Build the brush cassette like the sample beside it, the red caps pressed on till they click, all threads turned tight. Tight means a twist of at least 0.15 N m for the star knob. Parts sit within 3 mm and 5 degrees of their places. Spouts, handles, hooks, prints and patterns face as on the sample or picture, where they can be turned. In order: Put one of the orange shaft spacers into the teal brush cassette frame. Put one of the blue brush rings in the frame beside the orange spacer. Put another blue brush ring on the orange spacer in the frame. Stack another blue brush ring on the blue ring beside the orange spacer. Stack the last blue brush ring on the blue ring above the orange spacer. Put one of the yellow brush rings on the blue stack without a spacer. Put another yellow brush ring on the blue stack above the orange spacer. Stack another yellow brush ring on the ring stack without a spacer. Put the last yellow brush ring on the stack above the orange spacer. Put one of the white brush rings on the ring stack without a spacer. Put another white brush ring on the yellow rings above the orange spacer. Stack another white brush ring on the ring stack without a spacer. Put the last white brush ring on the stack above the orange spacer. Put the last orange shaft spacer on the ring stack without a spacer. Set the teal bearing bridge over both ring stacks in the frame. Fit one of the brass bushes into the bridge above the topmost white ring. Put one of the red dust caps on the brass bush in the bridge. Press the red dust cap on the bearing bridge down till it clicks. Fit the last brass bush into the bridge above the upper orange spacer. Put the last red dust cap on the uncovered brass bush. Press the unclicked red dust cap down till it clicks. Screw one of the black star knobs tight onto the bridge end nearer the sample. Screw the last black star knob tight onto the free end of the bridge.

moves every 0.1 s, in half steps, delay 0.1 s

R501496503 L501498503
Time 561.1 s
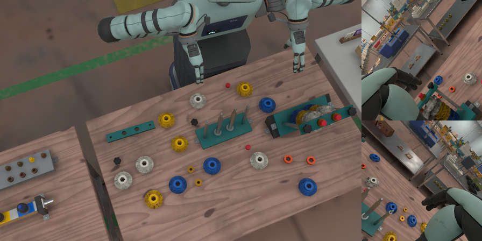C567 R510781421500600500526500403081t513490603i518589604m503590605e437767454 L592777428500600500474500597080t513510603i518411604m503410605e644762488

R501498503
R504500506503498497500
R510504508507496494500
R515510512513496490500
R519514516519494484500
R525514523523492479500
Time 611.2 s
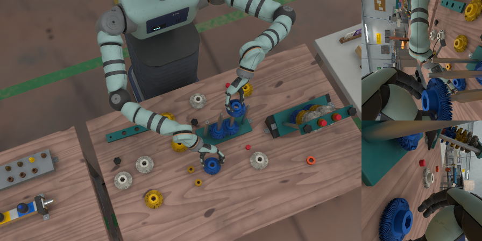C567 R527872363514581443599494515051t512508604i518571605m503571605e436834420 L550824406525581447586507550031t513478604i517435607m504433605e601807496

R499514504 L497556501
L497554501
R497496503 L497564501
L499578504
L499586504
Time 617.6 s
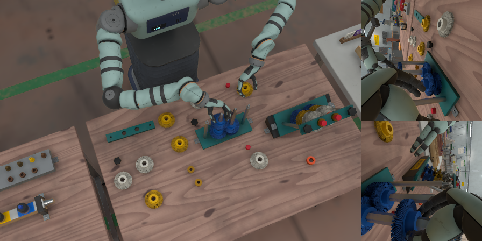C567 R534846400520581445596494527031t513522605i517564607m504567605e432822416 L568853436525581447586506550051t513492605i518429606m503428606e611810534

R497576501
R497552503
R497530503
hold
R497500501
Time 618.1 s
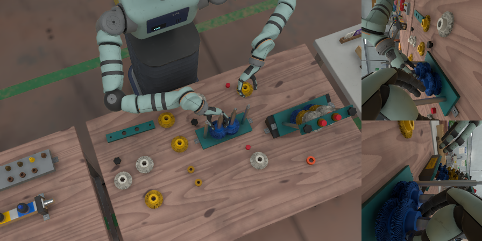C567 R534862400520581445596494527031t513522605i517565607m504567605e431834419 L568853436525581447586506550051t513492605i518429606m503428606e611810534

hold
hold
R497494501t500501499i500489498
R497492501t500501500i500496500
R497488501t500501500i500501500m500501500
R495482502t500501500i500502500m500502500 L496496500
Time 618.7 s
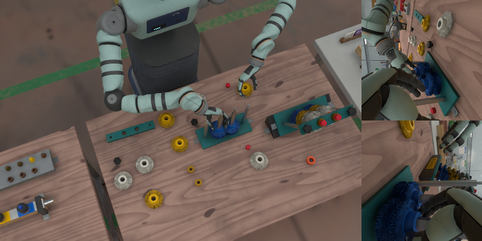C567 R534862400520581445596494527033t513520605i517564607m504567605e431834419 L568853436525581447586506550051t513492605i518429606m503428606e611810534

R491480512t500499500i500502500m500503500
R488478525t500498500i500502500m500503500
R483476545t500493500i500505499m500506500
R472474560500502500500t500487499i500508498m500510500
R457474554500504500500t500489499i501504499m500507500 L486498499
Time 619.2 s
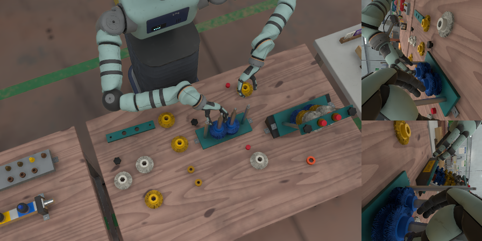C567 R532857405521581445596494527039t513518605i517569607m503571605e429832418 L568853436525581447586506550051t513492605i518429606m503428606e611810534

R444476534500506500500m500502500 L469500497
R432486493502510501500t500498500i501498500m500498500 L444504489
R422494457502510501500m500496500 L423508483500502500500
R418500440502510501500m500496500 L409508480
R417500438500510500500m500496500 L400506481
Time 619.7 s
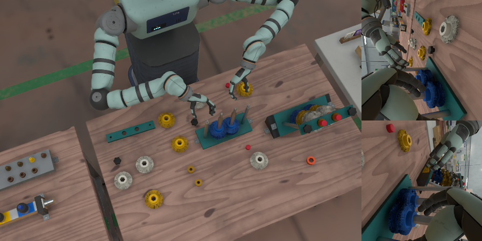C567 R516853408517581444598494520053t513507605i518572605m503575605e415830418 L557855434525581447587506549051t513492605i518429606m503428606e610817526

R419498438500512500500 L398504480498502499500
R419498438500512500500 L398504480
R419498438499510502500 L398504480500502500500
R421498439499510502500 L398504480
R427498446500510500500 L400504481499502502500
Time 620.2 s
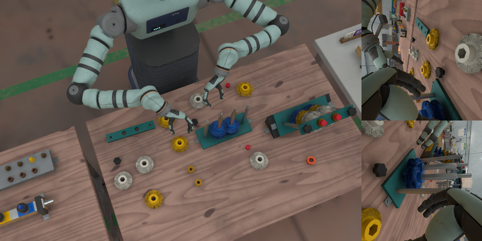C567 R494853390511581442599494510051t513508605i518571605m503572605e394825423 L530857427524581447587506548051t513492605i518429606m503428606e600831501

R432498454500510500500 L400506481
R450496468 L400506481500502500500
R470496482498504499500 L400504481
R487496495 L403504479
R496496500 L405508480499504502500
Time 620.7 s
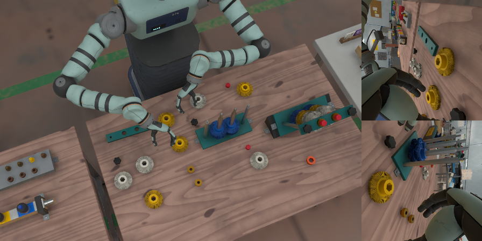C567 R478853379507581442600493504051t513508605i518571605m503572605e384820428 L502860421524581447588505548051t513492605i518429606m503428606e579839479

L414518484
L430528488
L458528492
L484524498
L499514502
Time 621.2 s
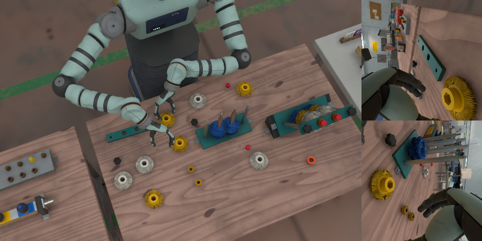C567 R477853378507581441600493503051t513508605i518571605m503572605e383820429 L480866416523581446589506546051t513492605i518429606m503428606e560843471

hold
L501498503
hold
hold
hold
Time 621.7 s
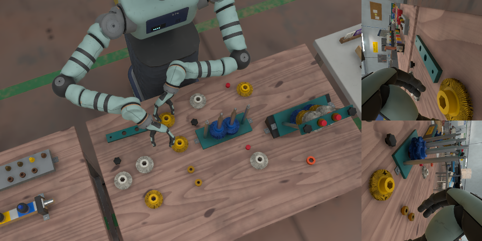C567 R477853378507581441600494503051t513508605i518571605m503572605e383820429 L480868416522581446589506546051t513492605i518429606m503428606e560845471

R503496503 L503496503
R505496504 L505496504
R505496504
hold
hold
